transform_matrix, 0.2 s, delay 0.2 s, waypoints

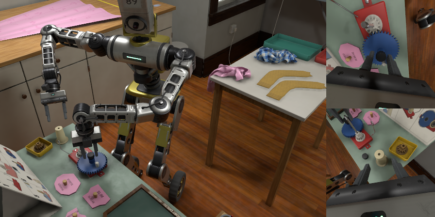R 384 -272 101, 53 43 -73, 63 -77 0, 62. L 503 -15 77, 0 0 -100, -63 78 0, 36. Base. Camera 1176 589 931, -74 -31 -59, -39 92 0
right matrix: 0.568 0.634 0.526 0.384 0.467 -0.773 0.429 -0.272 0.678 0.002 -0.735 0.101; gripper: 0.062
left matrix: -0.775 -0.632 -0.001 0.503 -0.632 0.775 0.001 -0.015 0.000 0.002 -1.000 0.077; gripper: 0.036
base: 0.000 0.000 0.000

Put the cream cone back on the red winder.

right matrix: 0.567 0.634 0.526 0.384 0.467 -0.773 0.429 -0.272 0.679 0.003 -0.734 0.101
left matrix: -0.695 -0.719 -0.002 0.503 -0.719 0.695 0.001 -0.016 0.001 0.002 -1.000 0.077; gripper: 0.000
